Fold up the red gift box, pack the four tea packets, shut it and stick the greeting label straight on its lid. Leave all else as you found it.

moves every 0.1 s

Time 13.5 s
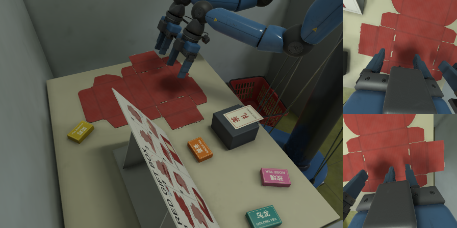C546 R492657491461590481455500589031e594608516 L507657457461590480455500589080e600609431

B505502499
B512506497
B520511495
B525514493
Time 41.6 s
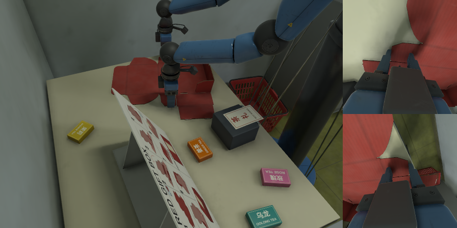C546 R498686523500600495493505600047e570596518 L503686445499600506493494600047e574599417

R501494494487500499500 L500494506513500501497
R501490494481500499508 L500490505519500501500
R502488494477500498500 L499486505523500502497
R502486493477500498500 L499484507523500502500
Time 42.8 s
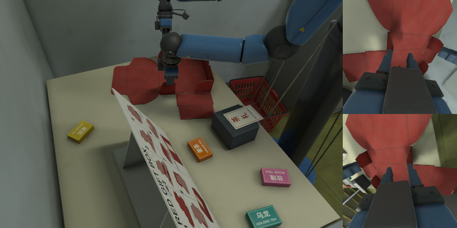C546 R499667507502591458493543590042e572596520 L502667462496590544494456590041e579601413

R503527470501500499500 L498527529498500499503
R503535475502500499503 L499535524496500499500
R498529479503500501492 L494525522497500500500
R499518486 L497517515497500501500
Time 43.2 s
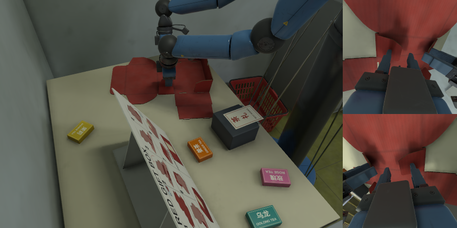C546 R499680497503592462494538592050e573598515 L500680472498592539493461592045e573598419

R504513491502500501500 L502513508
R504506495 L503506503
L502502501500500500500
R501503499499500499497
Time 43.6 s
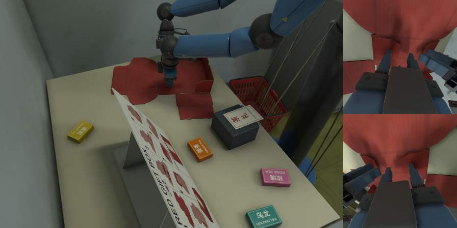C546 R500681495502593464493536593048e572597514 L502681473497593537494463593045e570597421

hold
hold
R500501500 L500500501
R500495502498500500500 L500494498502500500500
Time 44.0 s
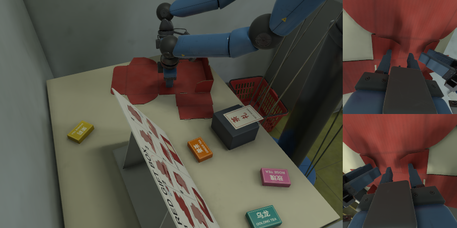C546 R500681496503593464494537593045e572597514 L502681473497593537494463593045e571597421

R499488506497500500500 L500486493503500500500
R499480515496500500500 L501479483505500500500
R499476522495500500500 L502476475505500500500
R498481524499500500500 L503481474499500500500
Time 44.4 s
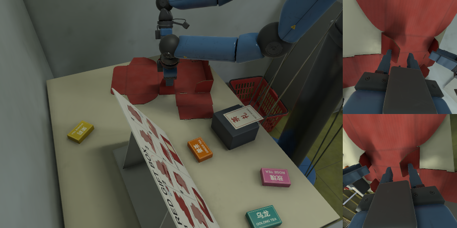C546 R499673503503591458494542591045e574598517 L502672465497591542494458590045e576600416

R497490523506500500500 L502487478491500500500
R495498517516500501500 L502491484481501499500
R493503511523500501497 L503492492476500498505
R491507508524499498500 L510490504479499500500
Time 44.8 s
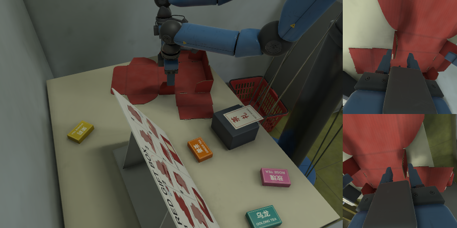C546 R497673510503598483493517598045e574598516 L503668460498599516493484598045e577600417

R490509507521499494500 L521490516485500503524
R491507505514500492500 L530496527490500509500
R494505504507500492500 L534504533493499514517
L533517529495499514500
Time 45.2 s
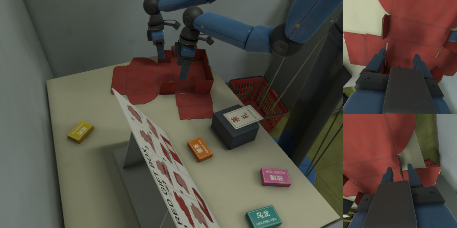C546 R493676512514599501494500600042e561591512 L516668471483599501493498600080e587602420

R500501500501500499500 L530527522497500511500
L522529512
L513525504500500501500
L506515500
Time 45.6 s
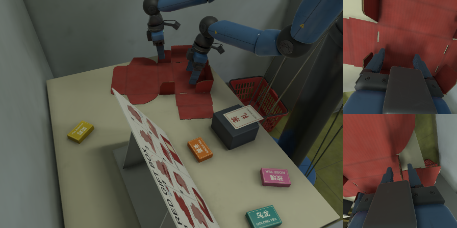C546 R493676512514599501494500600042e560590512 L525680476476597498493500600080e592603420

R500500500
hold
hold
hold
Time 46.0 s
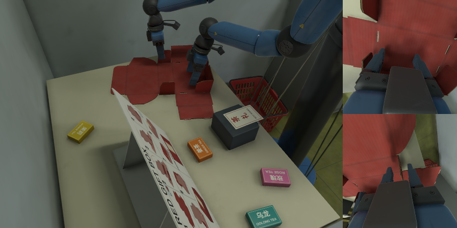C546 R493676512514599501494500600042e560590512 L525680476476597499493499600080e592603420

hold
R499500500500499500497 L499505500
R498500500 L498511500
R498499500 L498514500
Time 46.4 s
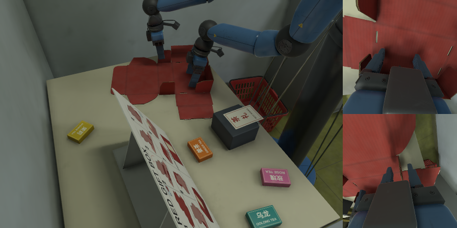C546 R493676512514599501493500600039e560590512 L524683476476597499493500600080e592603421

R499499501499500500500 L498514501
R499499501499500500497 L499510501
L500509500
R499501500500500500497 L500509499500500500500
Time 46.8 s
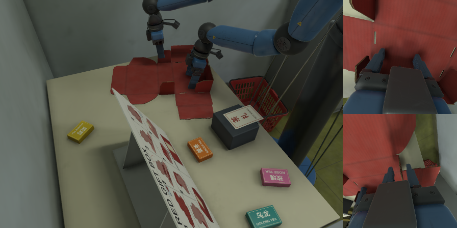C546 R493675512514599501493500600036e559589512 L524685476476597499493500600081e590602422

hold
R498501501500500500497
hold
R499501500500500500497
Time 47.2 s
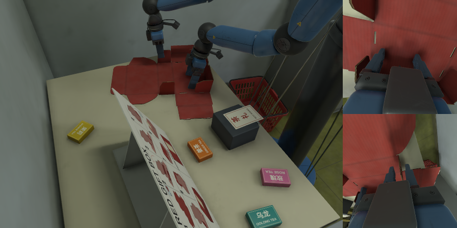C546 R493675512513599501493500600027e559589512 L524685476476597498493500600081e590602422

hold
R499501500500500500497
hold
R499501501500500499497
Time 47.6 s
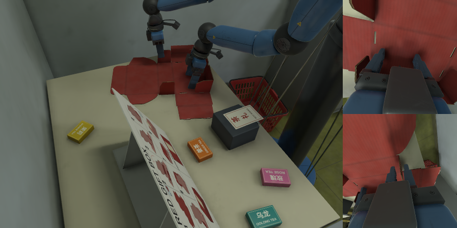C546 R493676512513599501493500600024e560590512 L524685476476597498493500600081e590602423

hold
R498500501500500500497
hold
R499501500500500500497
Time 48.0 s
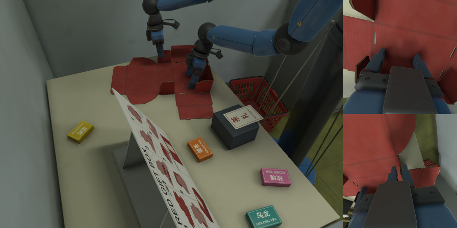C546 R493675512513599501493500600015e559589512 L524685476476597498493500600081e590602422

hold
R499501501500500500497
hold
R499501501500500499497
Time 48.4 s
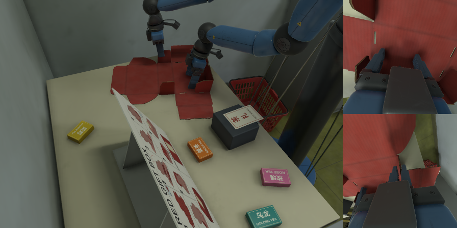C546 R493676512513599501493500600008e560590512 L524685476476597498493500600081e590602422

hold
R498500500500500500497
hold
hold
R499500500
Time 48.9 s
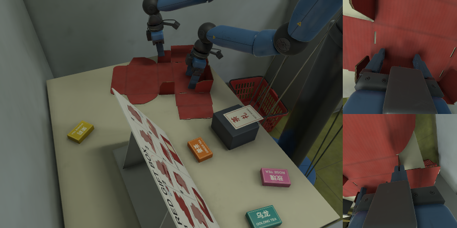C546 R493675512514599501493500600003e559589512 L524685476476597498493500600081e590602422

R501498500499500502500
R506496501499500505500
R512492501499500508500
R518491502499500510500
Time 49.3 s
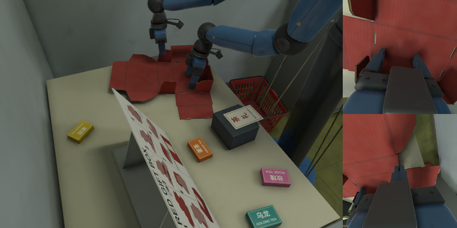C546 R495674512505600501493500600003e570596513 L524685476476597498493500600081e590603422

R522493502499499511500
R524495501498499510500 L500509499
R525500501498499510500 L500509499
R526504501499499510500
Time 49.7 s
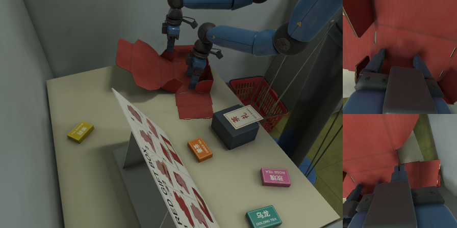C546 R503670513488599499493500600003e591603513 L524685476476597499494500600081e590602422

R526508501499499509500
R525512501499499509500
R523516501499499510500
R521518501499499509500
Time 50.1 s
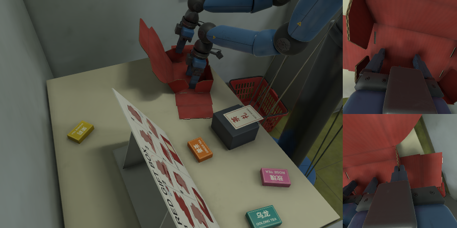C546 R513673514467594498494500600003e611606513 L524685476476597499494500600081e590602422

R516517501499499507500
R511513500499499504500
R507509500500499501500
hold
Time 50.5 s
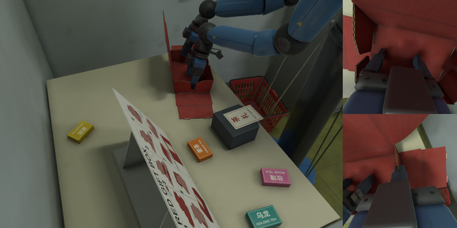C546 R517677514458591497494500600003e619605513 L524685476476597499494500600081e590602422

hold
hold
R503506500500499500497
R503507500500499503500
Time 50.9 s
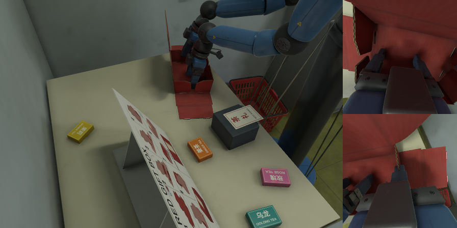C546 R518677514456590497493500600003e620605513 L524685476476597499494500600081e590602422

R504507500499500504500
R503506500499500504505
hold
R502505500500499500505
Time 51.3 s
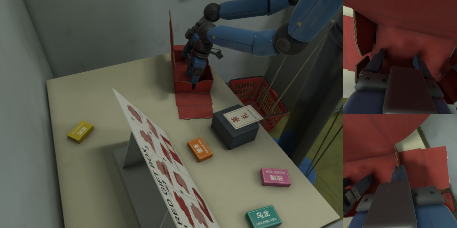C546 R518678514451587497493500600002e623605512 L524685476476597499494500600081e590602422

hold
hold
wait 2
L500502499
L500493498500500500495
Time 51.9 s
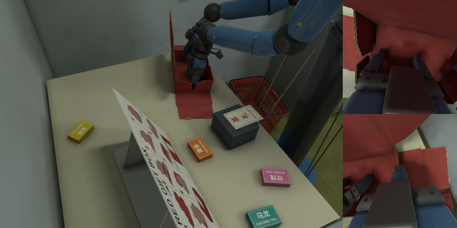C546 R518678514451587497493500600002e623605512 L524685476476597498494500600080e590603422

L498476497
L497460495
L498457488500500501500
L499463478499500501495
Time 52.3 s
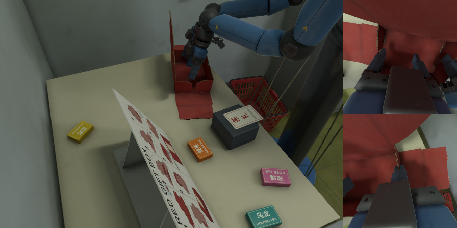C546 R518678514451587496493500600002e624605512 L523669472475597499494500600071e594604418

L499476465498500502500
L500489453497500503495
L502496446496500503500
L502499445497500502495
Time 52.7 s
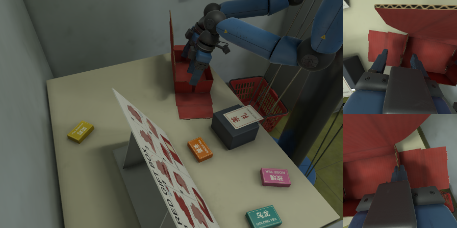C546 R518678514451587497493500600002e624605512 L523664451471596495494503600061e603606408

L503505446498500498500
L504510446499500494495
L505514446499499491500
L505517448500499489495
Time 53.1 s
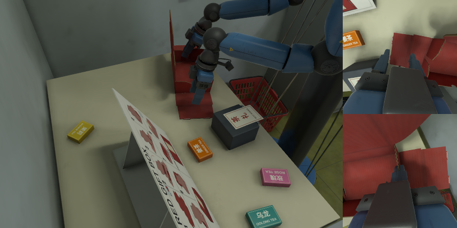C546 R518678514451587497493500600002e624605512 L525668427481598494494505600051e611606403

L505523454500499487500
L504527462500499487495
L502525476500499490500
L501520488500500493495
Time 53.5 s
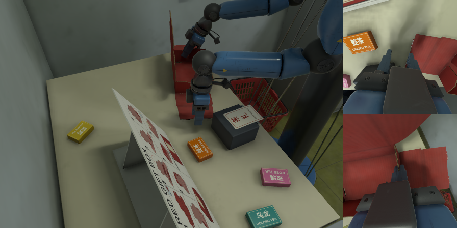C546 R518678514451587497493500600002e624605512 L527679413498600495494505600041e607606405

L500511496
L500503499499500499495
hold
L499500501500500500496
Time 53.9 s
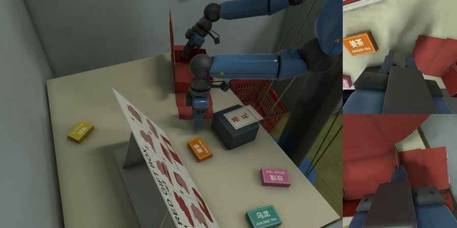C546 R518678514451587497493500600002e624605512 L527681412500600495494505600032e604606406

L499502501
L500507502500499500500
L501512504
L501513505500499500500
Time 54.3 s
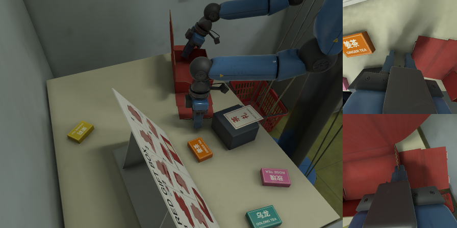C546 R518678514451587497493500600002e624605512 L527684414500600495493505600032e604606406

L500510506
L500505506
L500501506
L500496504
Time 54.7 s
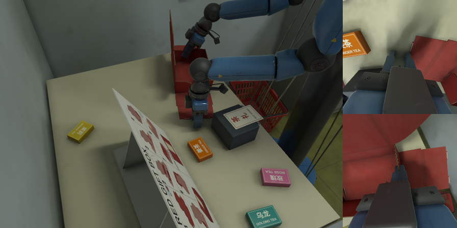C546 R518678514451587497493500600002e624605512 L527686416500600494493506600030e603606406

L500491503502500500500
L499485505506500501500
L499481507511500502500
L498482510517499505500
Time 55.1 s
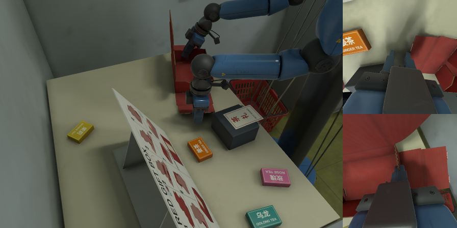C546 R518678514451587497493500600002e624605512 L527679417498600506493494600030e605606405

L498486514522499509500
L498491517523498512500
L497494520522496514500
L495496525515495515500
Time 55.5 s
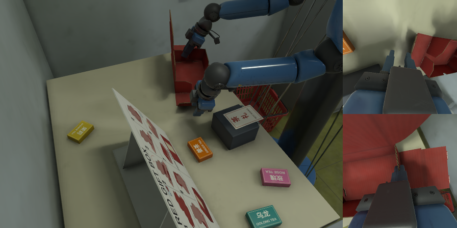C546 R518678514451587497493500600002e624605512 L526676424479591536493462592031e615605405

L494495527507494515505
L494491526497495513500
L495486523488496511517
L495481522483497510500
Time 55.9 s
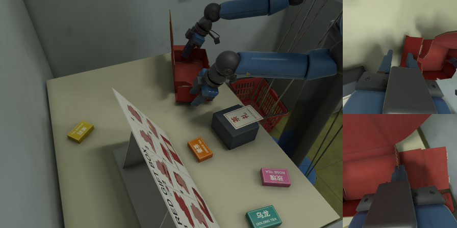C546 R518678514451587497493500600002e624605512 L524671435461588525493470595047e623604402

L494478522480498509522
L493479524480498509500
L492482527482498510504
L493490530489498512500
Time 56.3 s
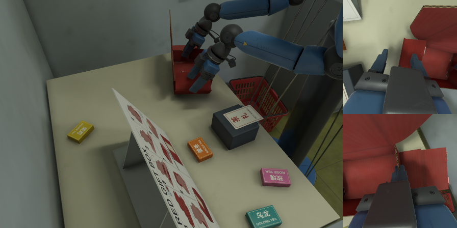C546 R518678514451587497493500600002e624605512 L522662446447585500493496600065e617605398

L494498532497499512500
L495506531502499510500
L496512527503500507497
L497517519500500504500
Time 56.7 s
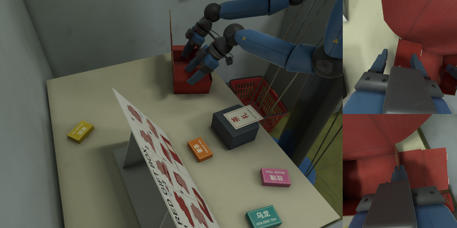C546 R518678514451587497493500600002e624605512 L520665459436577500493494600065e611605400

L498520512497500501490
L499520506496500499500
L500519501496500499488
L500518497
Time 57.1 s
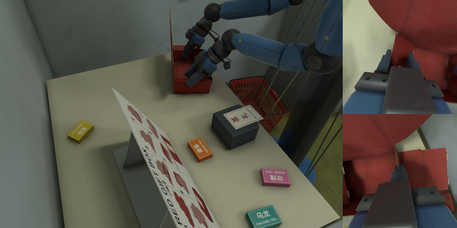C546 R518678514451587497493500600002e624605512 L520672462435576496493499600047e607606405

L500518494499500499492
L500524492
L501529490500500498490
R497502500500500499500 L497502500500500499500
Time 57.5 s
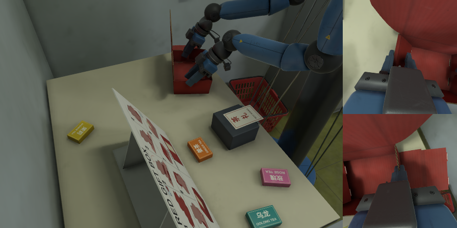C546 R518678514451587497493500600002e623605512 L520672460435576495494501600032e607605405

L496502502
R497502500500500500500
L498502501501500501500
hold
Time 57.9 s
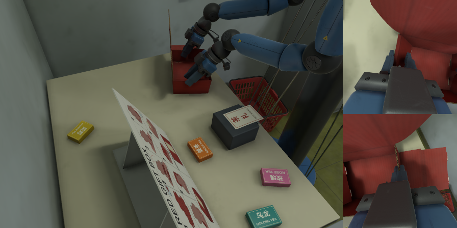C546 R518678514451587497494500600002e623605512 L520672461435575495494501600032e607606405

hold
L499502501504500500500
L499501501508500500500
L499500501512500500500
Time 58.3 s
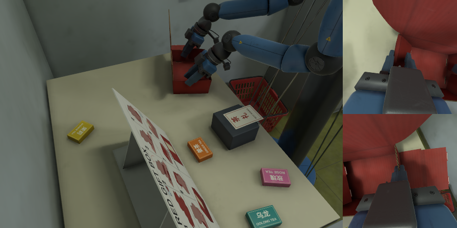C546 R518678514451587497494500600002e623605512 L520672461435576501494494600032e608606403

L500500500514500500503
L500502500512501500500
L500505500508501500500
L500509501
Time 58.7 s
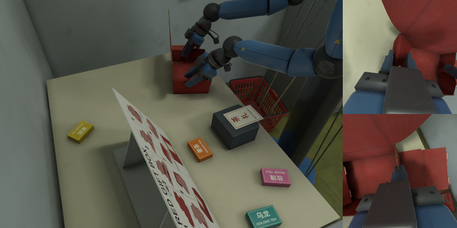C546 R518678514451587497494500600002e623605512 L520673461434574512495479598035e612605400

L500512500499500499500
L500512499494500499500
L499513497490500499500
L499513497489500499500
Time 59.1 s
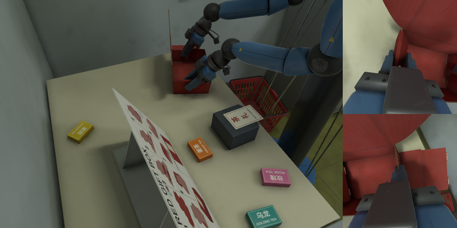C546 R518678514451587497493500600002e623605512 L520677460435576506494487599035e609606402

L500512497491500499496
L500509497494500499500
L500507496495500499491
L500505497
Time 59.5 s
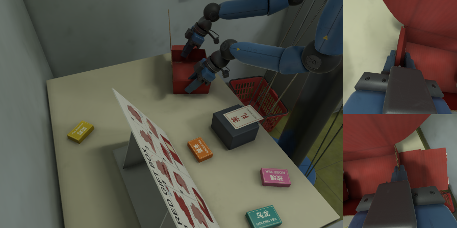C546 R518678514451587497493500600002e623605512 L520681459436577498495498600027e607606405

L500505497499500500490
L500505497499499500490
L500504499500500501490
L500504499500500501490
